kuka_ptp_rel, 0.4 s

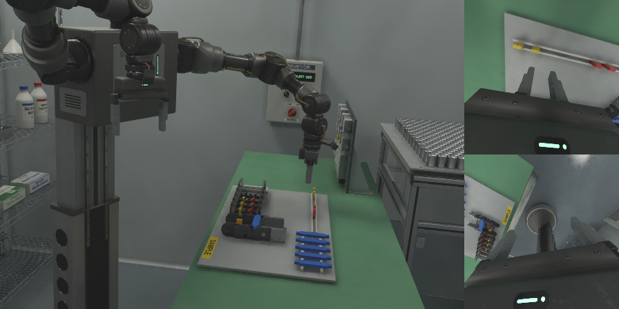R joints 131 41 -110 135 -74 27 -158, 390 -260 408, 1 0 -100, -33 -94 0, 110. L joints 79 67 -108 79 -62 2 -51, 444 587 100, 0 -1 -100, 46 -89 1, 30. Torso joints 930. Base. Camera 1267 -1162 687, -54 80 -26, 82 57 6

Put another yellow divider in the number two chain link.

R: PTP_REL {A1 0.12, A2 0.22, A3 0.06, A4 0.38, A5 0.03, A6 -0.01, A7 0.19}
L: PTP_REL {A1 -6.69, A2 -5.37, A3 -0.76, A4 -13.07, A5 6.31, A6 4.86, A7 -5.26}
